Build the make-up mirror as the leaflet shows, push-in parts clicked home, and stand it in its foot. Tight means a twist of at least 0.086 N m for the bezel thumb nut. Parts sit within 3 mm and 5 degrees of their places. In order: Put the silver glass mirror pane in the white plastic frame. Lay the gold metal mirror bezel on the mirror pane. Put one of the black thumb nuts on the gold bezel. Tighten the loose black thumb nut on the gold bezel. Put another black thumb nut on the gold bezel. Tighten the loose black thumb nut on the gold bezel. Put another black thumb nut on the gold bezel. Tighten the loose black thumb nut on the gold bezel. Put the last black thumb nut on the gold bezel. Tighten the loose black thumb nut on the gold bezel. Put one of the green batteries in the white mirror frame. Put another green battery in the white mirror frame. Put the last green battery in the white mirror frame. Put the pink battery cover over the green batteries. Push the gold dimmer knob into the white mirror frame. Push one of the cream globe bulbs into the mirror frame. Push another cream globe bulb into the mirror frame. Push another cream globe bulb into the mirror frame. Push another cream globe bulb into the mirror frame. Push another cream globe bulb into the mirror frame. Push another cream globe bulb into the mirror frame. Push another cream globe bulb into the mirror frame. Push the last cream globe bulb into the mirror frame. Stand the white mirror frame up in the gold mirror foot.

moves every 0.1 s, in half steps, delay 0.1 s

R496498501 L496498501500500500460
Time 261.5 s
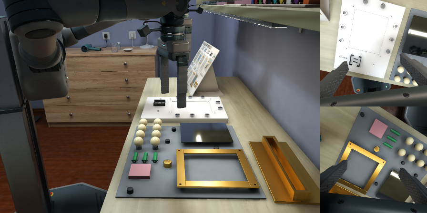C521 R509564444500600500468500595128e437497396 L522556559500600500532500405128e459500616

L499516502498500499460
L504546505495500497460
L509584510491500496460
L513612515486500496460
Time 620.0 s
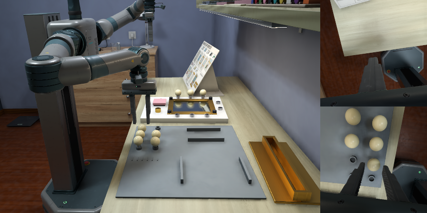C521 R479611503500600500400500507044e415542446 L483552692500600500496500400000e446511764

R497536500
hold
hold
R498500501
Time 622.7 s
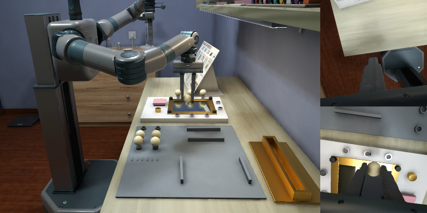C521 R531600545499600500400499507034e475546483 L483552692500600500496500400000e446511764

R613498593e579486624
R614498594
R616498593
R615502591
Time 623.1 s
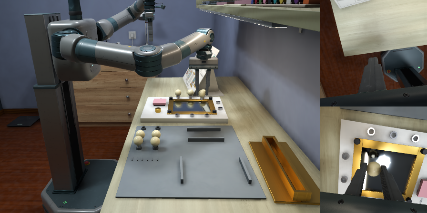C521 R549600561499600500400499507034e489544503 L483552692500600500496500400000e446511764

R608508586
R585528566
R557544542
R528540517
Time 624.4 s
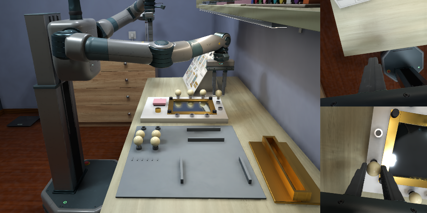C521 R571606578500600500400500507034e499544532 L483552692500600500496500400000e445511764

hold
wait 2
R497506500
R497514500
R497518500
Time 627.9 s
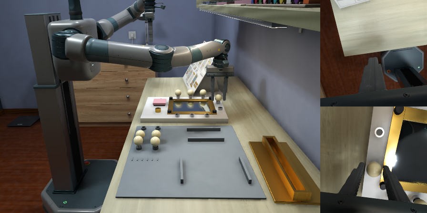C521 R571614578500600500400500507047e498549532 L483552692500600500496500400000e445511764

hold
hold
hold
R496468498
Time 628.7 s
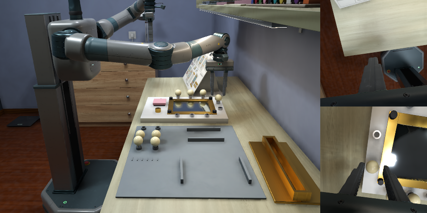C521 R569605576500600500400500508047e498546530 L483552693500600500496500400000e446511764

R413472398500516500500e454504367
R404492390501518502500e443512362
R403498388501518502500
R400502388501520502500
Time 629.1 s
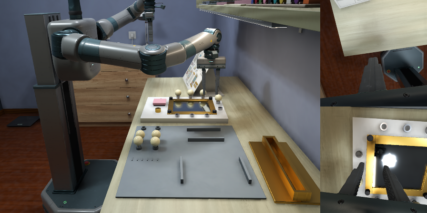C521 R556600560501600500401501517047e492545509 L483552692500600500496500400000e446511764

R400500388500518503500
R400500388500518503500
R400500388500518503500
R401502387501520502500
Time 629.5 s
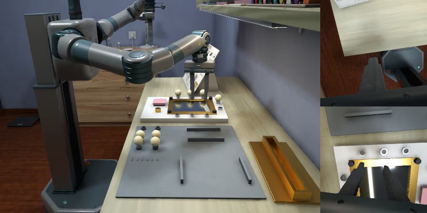C521 R540600542501600500404501527047e479548488 L483552692500600500496500400000e445511764

R403502388501520502500
R403502388501520502500e395494404
R401500389500518503500
R401500389500518503500
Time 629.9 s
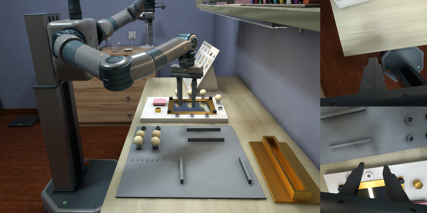C521 R525601524501600500407501537047e463548470 L483552692500600500496500400000e445511764

R402500391500518503500
R404498390501518502500
R404498390501518502500
R402502391501520502500
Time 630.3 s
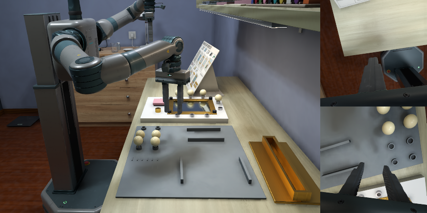C521 R509601505501600501412500547047e443546457 L483552692500600500496500400000e446511764

R407508397498520501500
R427526420
R451540449
R475538474
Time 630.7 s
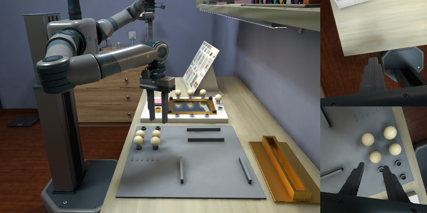C521 R495603490501600500417500555047e422543448 L482552692500600500496500400000e446511764

hold
hold
hold
hold
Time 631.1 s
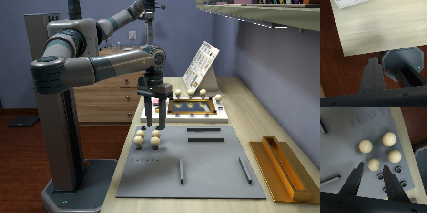C521 R493607487500600500417500555047e418543447 L483552692500600500496500400000e446511764

hold
hold
R500498503
R501498504
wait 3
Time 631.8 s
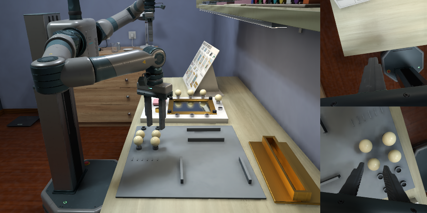C521 R494607488500600500417500555047e419543447 L483552692500600500496500400000e446511764

R498518501500502500500
R497538502
R497552502
R498552501
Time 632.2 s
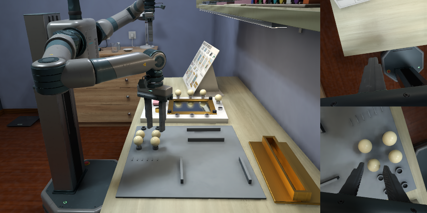C521 R494611488500600500417500556047e419544447 L483552692500600500496500400000e446511764

R497536500
hold
hold
hold
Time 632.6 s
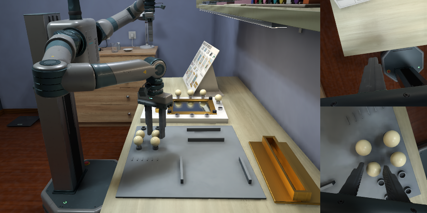C521 R493617488500600500417500556047e418546447 L483552692500600500496500400000e446511764

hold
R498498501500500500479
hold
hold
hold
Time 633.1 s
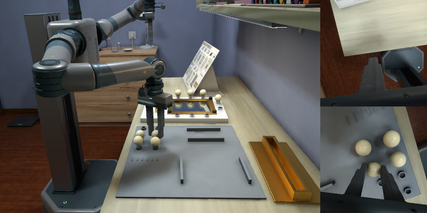C521 R493617488500600500417500556034e418546447 L483552692500600500496500400000e446511764

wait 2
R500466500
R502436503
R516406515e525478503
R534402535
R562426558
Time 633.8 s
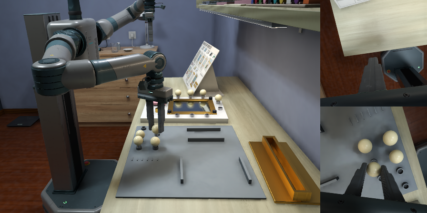C521 R494609488500600500417500556035e419544447 L483552692500600500496500400000e446511764

R584456577
R599484591
R605494596
R605496599
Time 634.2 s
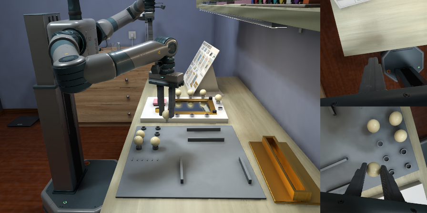C521 R506600499500600500417500556034e436544453 L483552692500600500496500400000e446511764

R604496597
R604496597
R604498597
R607498597
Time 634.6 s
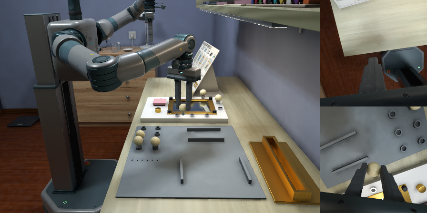C521 R524600515499600500417499556034e457547465 L483552692500600500496500400000e446511764

R607498597
R604498597
R604498597e592490611
R605498596
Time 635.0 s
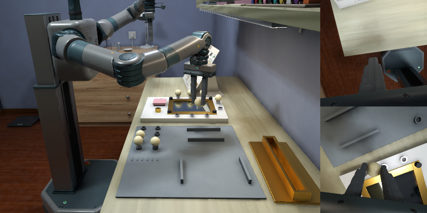C521 R541600531499600500417499556034e474548482 L483552692500600500496500400000e446511764

R605498596
R604504594
R599510591
R578528569
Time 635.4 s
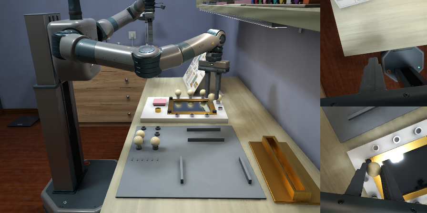C521 R559600547499600500417499556034e488545502 L483552692500600500496500400000e446511764

R548544544
R523540517
hold
hold
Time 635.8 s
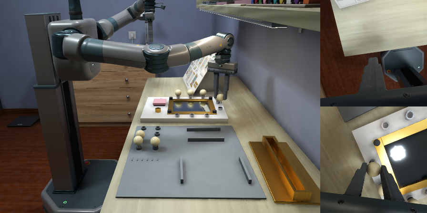C521 R569605557499600500417500556034e494546516 L483552693500600500496500400000e445511764

hold
hold
hold
hold
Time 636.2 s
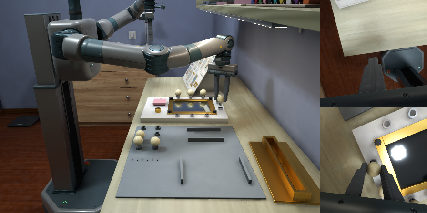C521 R569607557500600500417500556034e494547517 L483552692500600500496500400000e445511764

R498498497
R496498495
hold
hold
hold
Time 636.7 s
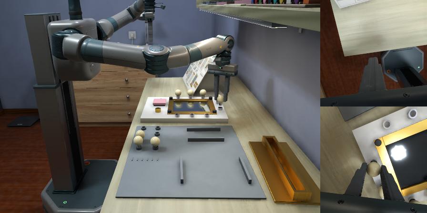C521 R569607557500600500417500556034e494547516 L483552692500600500496500400000e445511764

R497506500
R497512500
R496518498
R496518498
R496518498
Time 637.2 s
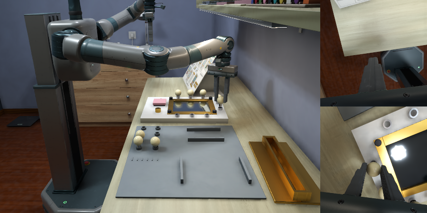C521 R569608557500600500417500556034e494548516 L483552692500600500496500400000e445511764

R499518498
hold
hold
R496500498
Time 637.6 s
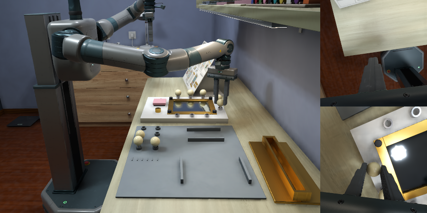C521 R569612557500600500417500556034e494550516 L483552692500600500496500400000e445511764

R496498498
hold
hold
R498502497
R498506497
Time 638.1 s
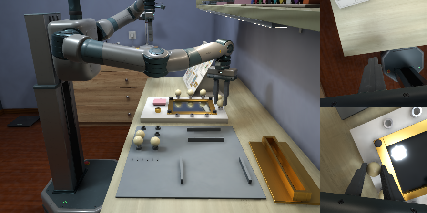C521 R569612557500600500417500556034e494550516 L483552692500600500496500400000e445511764

R499512498
R499516498
R499522498
R498528497
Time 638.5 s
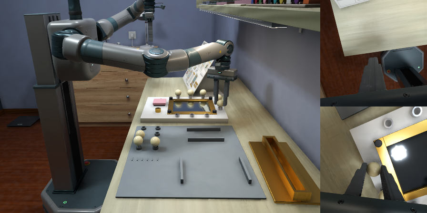C521 R569612557500600500417500556034e494550517 L482552692500600500496500400000e445511764

R498530497
hold
R498530497
hold
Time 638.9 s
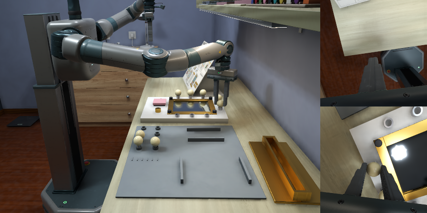C521 R569612557500600500417500556034e494551517 L482552693500600500496500400000e446511764

hold
R498506497
R498508497
R498510497
R498510497500500500513
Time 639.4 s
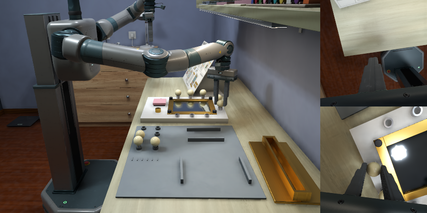C521 R569612557500600500417500556034e494551517 L483552692500600500496500400000e446511764

hold
hold
hold
R494494499
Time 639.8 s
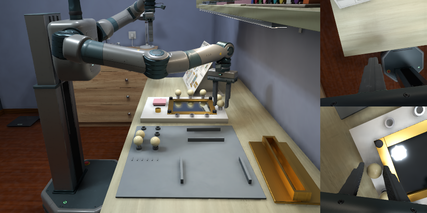C521 R570614557500600500417500556047e494551517 L483552692500600500496500400000e446511764

hold
hold
hold
R499470498
R494442495
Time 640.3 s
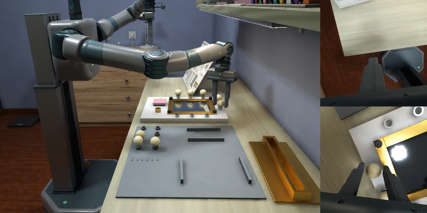C521 R569614557500600500417500556047e494551516 L483552692500600500496500400000e445511764

R470420477502502499500
R440424458500504500500
R414448437500506500500
R398474425500508500500e440506385
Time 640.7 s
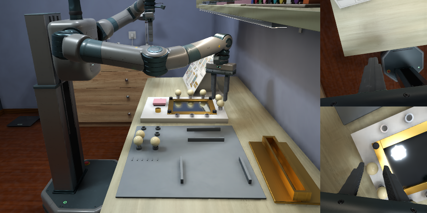C521 R566604554500600500418500557047e492547511 L483552693500600500496500400000e445511764

R389492416501508502500e428512379
R383498415501510502500
R383500415501510502500
R383500415500510503500
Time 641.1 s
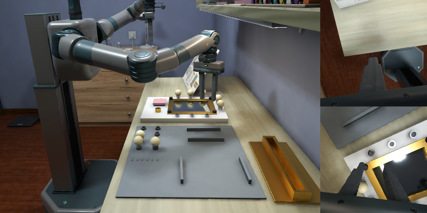C521 R549600541501600500420501561047e481549491 L483552692500600500496500400000e445511764

R383502415500508503500
R383500415500508503500
R383502415501508502500
R383500415501510502500
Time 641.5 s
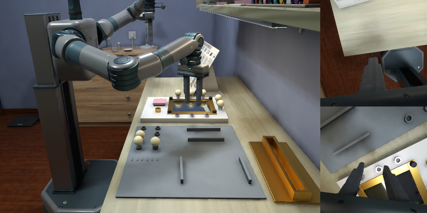C521 R531600528501600500424501565047e466550474 L483552692500600500496500400000e445511764

R383500415501510502500
R383500415500510503500
R383500415500510503500
R384500417500510503500
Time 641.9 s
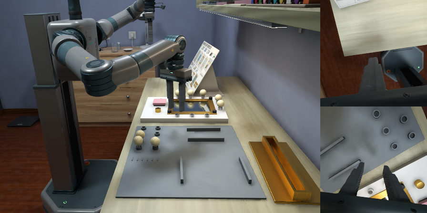C521 R512601514501600500427501569047e448549460 L483552692500600500496500400000e445511764

R384500417501510502500
R384500417501508502500
R387504417501510502500
R391510422500510503500
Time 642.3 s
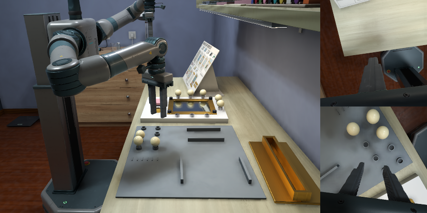C521 R494601500501600500431501573047e425545449 L483552692500600500496500400000e446511764

R415528441
R445540461
R474536482
R490520493500500500500
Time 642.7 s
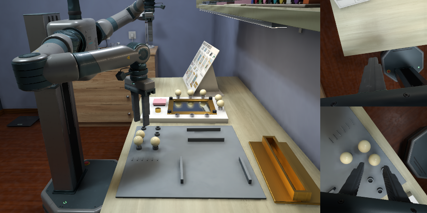C521 R479604489500600500434500575047e406540445 L482552692500600500496500400000e446511764

hold
hold
hold
hold
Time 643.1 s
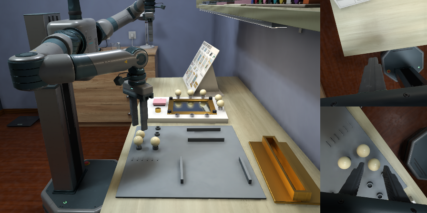C521 R478607488500600500434500575047e404539445 L483552692500600500496500400000e446511764

hold
R498500501
R501500504
hold
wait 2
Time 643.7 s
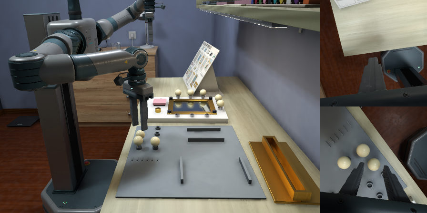C521 R478607488500600500434500575047e405539445 L483552692500600500496500400000e446511764

hold
R498516501500500500497
R497536502500500500497
R497550502
R496550501
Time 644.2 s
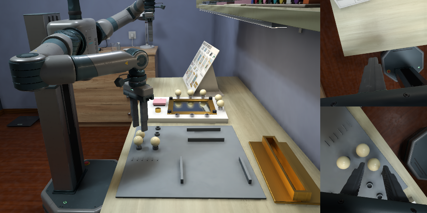C521 R478610488500600500434500575044e405540445 L483552692500600500496500400000e446511764

R498534501
R498518501
hold
hold
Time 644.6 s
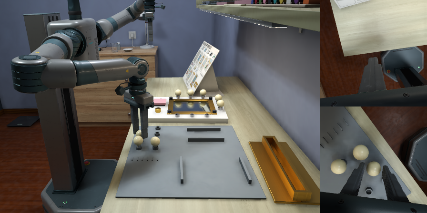C521 R478616488500600500434500575044e405541445 L483552692500600500496500400000e446511764

hold
R497498500500500500481
hold
hold
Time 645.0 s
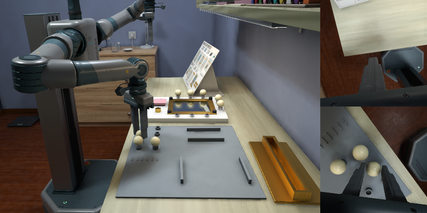C521 R478617488500600500434500575034e405541445 L483552692500600500496500400000e446511764

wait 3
R498468501
R502438503
R516408511500502500500
R534402525500506500500e552498506
